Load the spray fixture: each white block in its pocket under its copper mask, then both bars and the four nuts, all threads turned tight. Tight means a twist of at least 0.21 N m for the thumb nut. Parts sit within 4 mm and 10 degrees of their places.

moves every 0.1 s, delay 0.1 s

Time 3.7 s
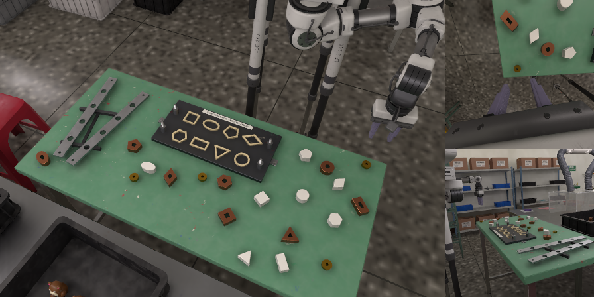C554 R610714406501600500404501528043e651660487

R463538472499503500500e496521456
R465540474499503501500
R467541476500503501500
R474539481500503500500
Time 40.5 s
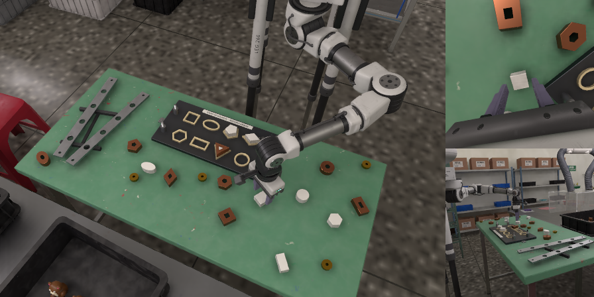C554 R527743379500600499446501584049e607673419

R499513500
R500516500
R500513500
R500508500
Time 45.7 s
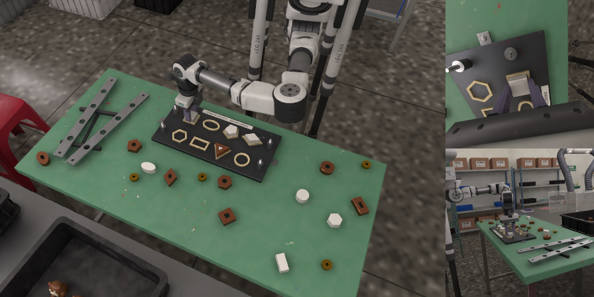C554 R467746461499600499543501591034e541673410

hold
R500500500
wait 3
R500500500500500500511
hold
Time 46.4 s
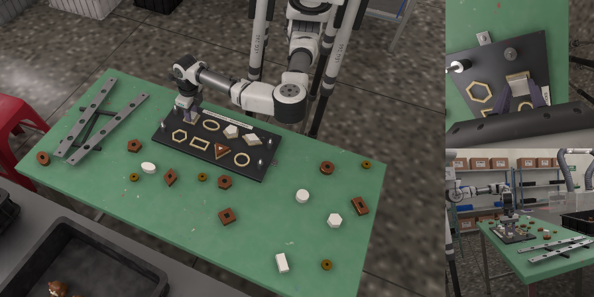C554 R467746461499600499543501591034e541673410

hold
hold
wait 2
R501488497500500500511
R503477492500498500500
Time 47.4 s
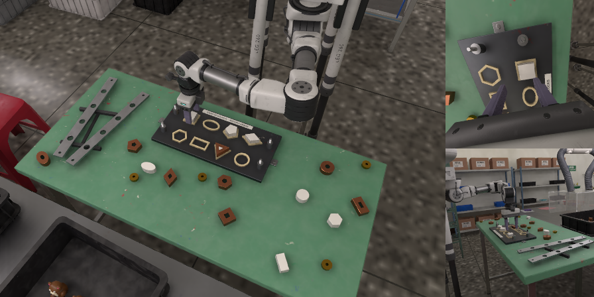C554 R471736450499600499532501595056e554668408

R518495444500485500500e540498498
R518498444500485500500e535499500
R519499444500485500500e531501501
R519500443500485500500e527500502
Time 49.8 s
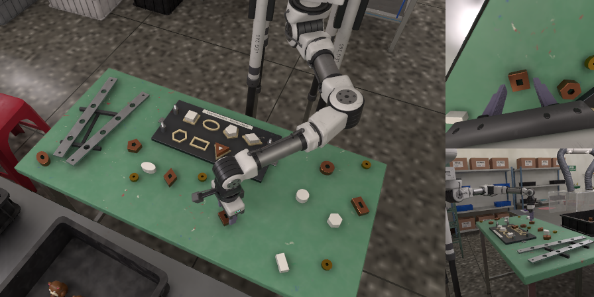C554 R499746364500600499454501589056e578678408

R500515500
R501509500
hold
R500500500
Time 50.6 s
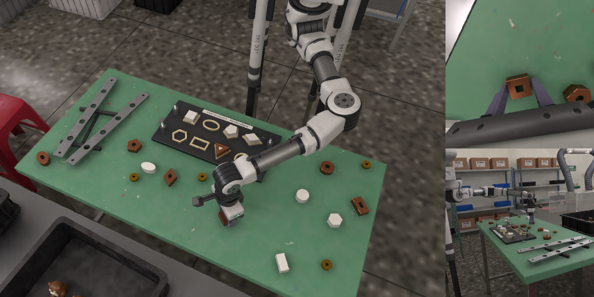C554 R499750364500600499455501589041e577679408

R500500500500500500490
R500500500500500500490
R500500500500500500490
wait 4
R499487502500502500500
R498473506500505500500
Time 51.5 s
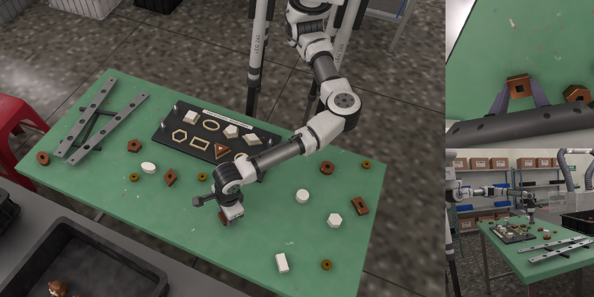C554 R499750364500600499454501589041e577679408

R494461518500509500500e505476502
R490461533500512500500
R485467545500514500500
R482478552500515500500
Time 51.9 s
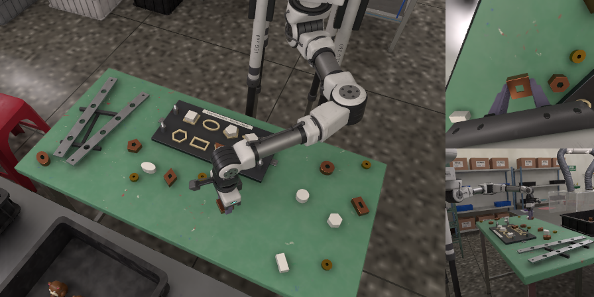C554 R496736373499600498467501594041e580670409

R481487556501515500500e498489501
R481492558501514500500
R481495558501514500500
R481497558500515500500e486497498
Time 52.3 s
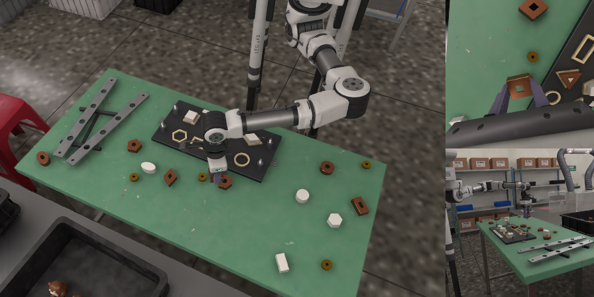C554 R489731396499600499487501599041e578667409

R481499558500515500500e482496498
R481500558500515500500e478496498
R481501558501514500500e474499498
R480500558501514500500e471499498
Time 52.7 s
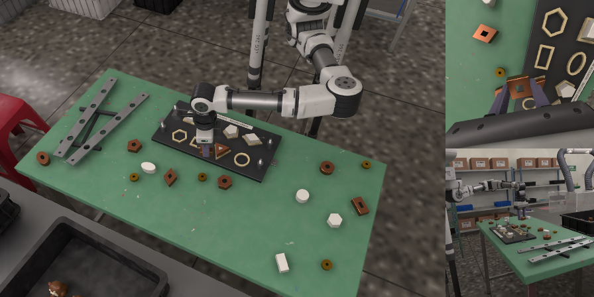C554 R481730419500600498508502600041e570665409

R480501558501515500500e467500499
R481502558501515500500e464502500
R482505556500514500500e461502502
R482507553500513500500e458504504
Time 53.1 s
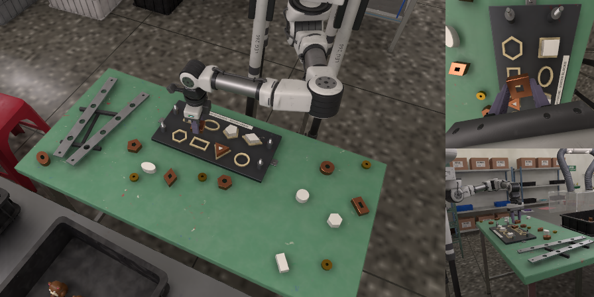C554 R473731443500600499528501596041e555665409

R485512546500511500500e462505505
R489515536501509500500e471509504
R494517521e482508503
R497516509
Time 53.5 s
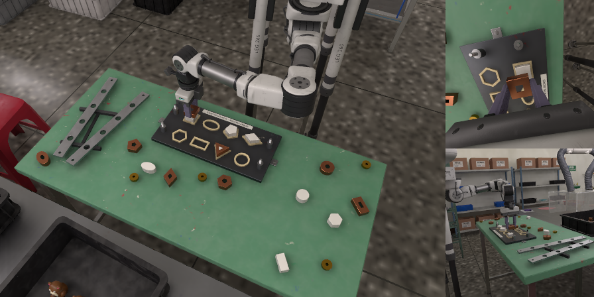C554 R468736460500600499542501591041e542668411

R499510502
R500504500
R500500500
R500500500500501500500
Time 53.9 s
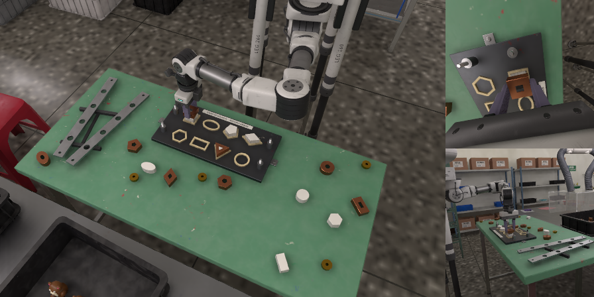C554 R467740461499600500542500591041e542670410

hold
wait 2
R500500500
R500503500
R500505500
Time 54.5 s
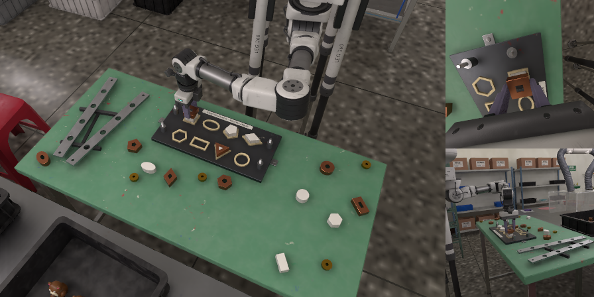C554 R467740461499600500543500590041e542670410

R500506500
R500506500
R500506500
R500506500
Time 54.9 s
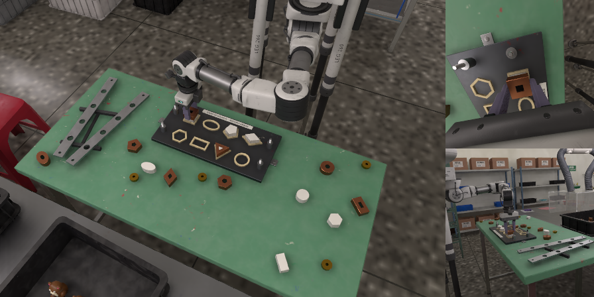C554 R467743461500600500543500590041e541671410

R499506500
R500506500
R500506500
R500505500
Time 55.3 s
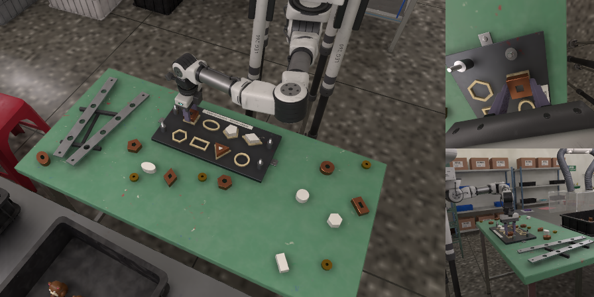C554 R467745461499600500543500590041e541673410

hold
hold
R500500500
hold
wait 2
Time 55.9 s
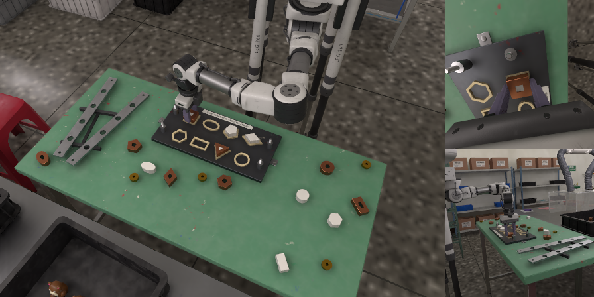C554 R467746462499600500543500590041e541673410

R500500500500500500511
hold
hold
hold
hold
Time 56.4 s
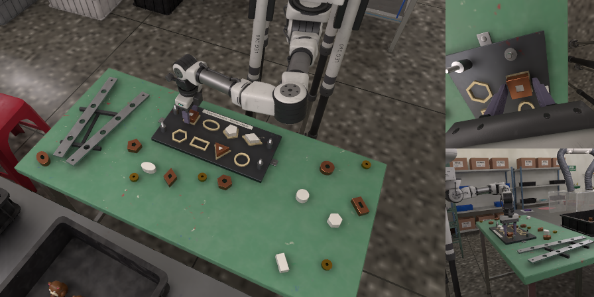C554 R467746462499600500543501590052e541673410

hold
R500488499500500500510
R497476498500499500500
R486467491500498500500
R473468483500496500500e488485505
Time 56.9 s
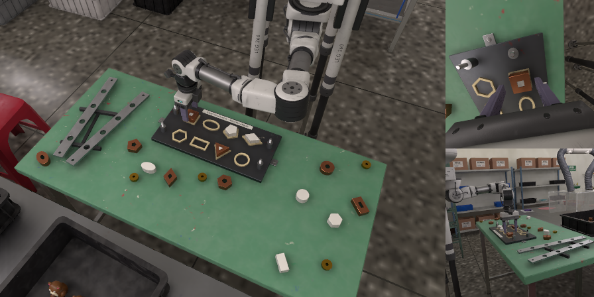C554 R465738460499600500541501591062e541670411

R461475476500495500500e481487507
R455485473500495500500
R452493471500496500500
R451498470499496500500
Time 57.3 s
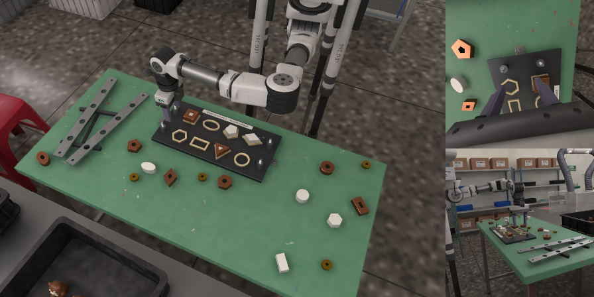C554 R448730450500600500535500594062e531667414

R451502470499495500500e467504514
R451506470499495500500e464506517
R453512471499495501500e464510518
R458518474499496501500e467514518
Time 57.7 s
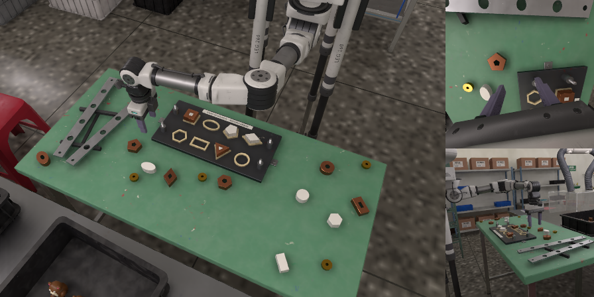C554 R428732438500600500529500596062e517670421

R468524480499496501500e475516515
R479527487e483516511
R489525493e491513506
R496519497
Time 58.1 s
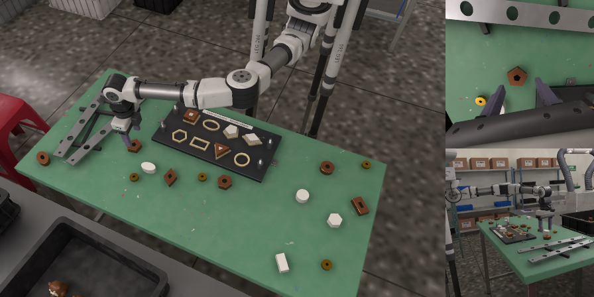C554 R419741432499600499525501597062e509676426

R499511500500500500500
hold
hold
hold
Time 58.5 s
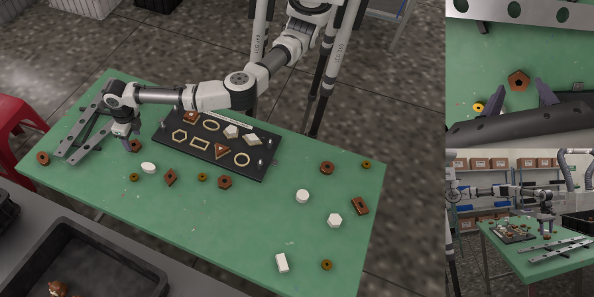C554 R418744432500600499525501597062e509678426

R501506500
R500513500
R500517500
R500514500
R500509500
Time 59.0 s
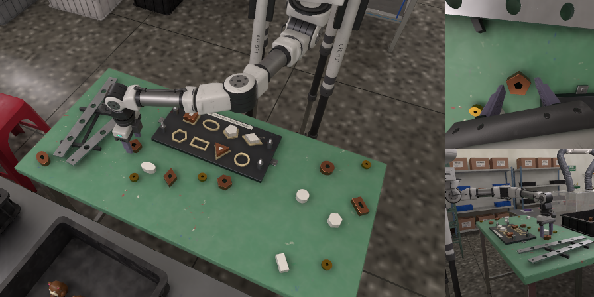C554 R418749432500600499525501597062e508681426

hold
hold
R500499500500500500460
R500499500500500500460
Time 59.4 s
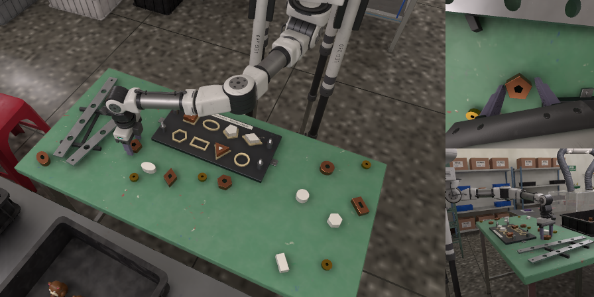C554 R418750432500600499525501597062e508681426

R500500500500500500460
hold
hold
R500500500500500500460
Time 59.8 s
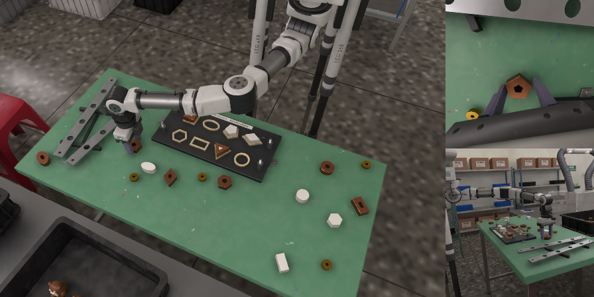C554 R418750432500600499525501597048e508681426

R500500500500500500490
R500500500500500500490
R500500500500500500490
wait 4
R502487500500499500500
R506474501500497500500
R519463502500495500500e519477487
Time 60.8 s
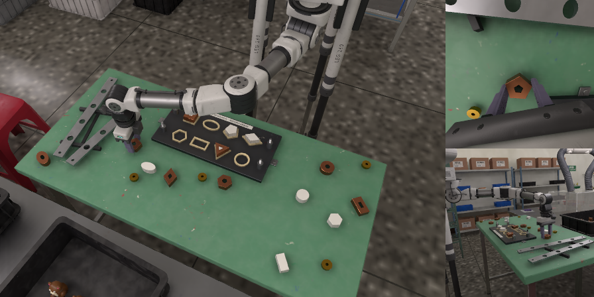C554 R419745432499600499524501597047e510679425

R533462505500493500500e530473481
R545468506500492500500e541476477
R553477509500492500500e547482477
R557486509500492499500e550486479
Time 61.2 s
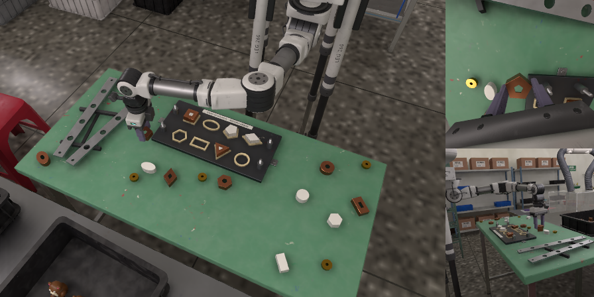C554 R435733435499600499514502599047e525670417

R559491509501492499500e551489482
R559495510501492499500e551492485
R559497510501492499500e551494488
R559499510500492499500e552493491
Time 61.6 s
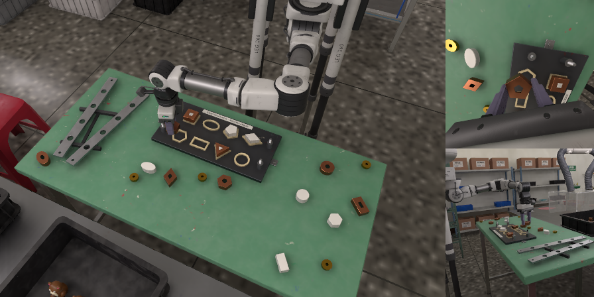C554 R459730438499600499503501600047e545666410

R559501509500492500500e552493495
R558502509501492500500e552495498
R558503510501492499500e553497500
R557505510501492499500e553499503
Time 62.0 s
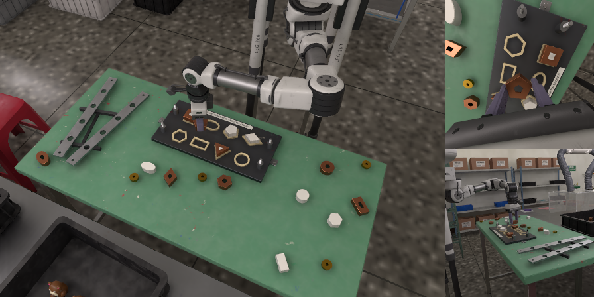C554 R483731442499600499491501600047e567664409

R554507509500492500500e552500506
R546511507500493500500e544503507
R535515506500495500500e534506506
R520517504e519508503
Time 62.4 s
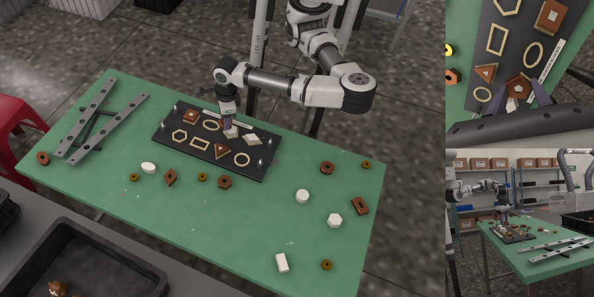C554 R502736444499600499482501598047e585665411

R509516502e506507501
R502510500
hold
hold
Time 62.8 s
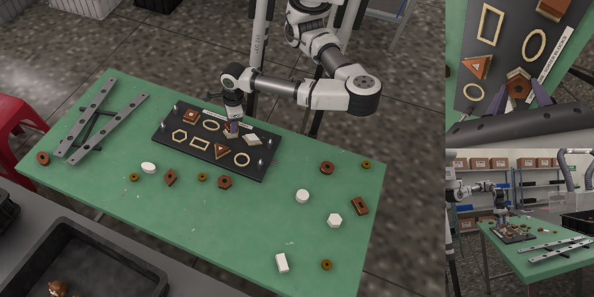C554 R504740445499600499482501598047e587667411

hold
R500501500
R500502500
R500504500
R499505500
R500506500
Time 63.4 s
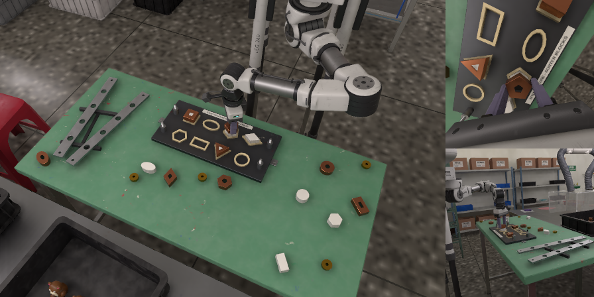C554 R504741445500600499482501598047e586668411

R500506500
R500506500
R500506501
R500506501
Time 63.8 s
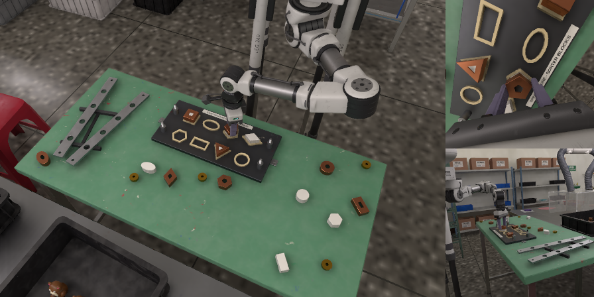C554 R504744445500600499482501598047e586669411

R500506500
R500505500
hold
R500501500
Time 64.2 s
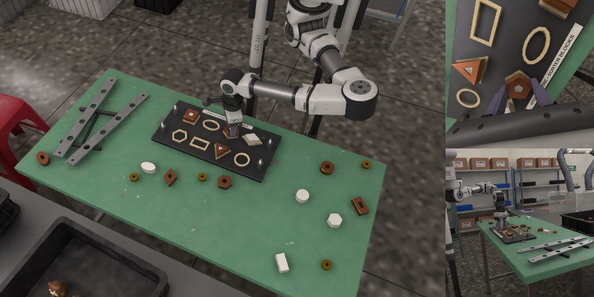C554 R504746445500600499482501598047e586670410

hold
hold
R500500500
hold
hold
hold
R500500500500500500511
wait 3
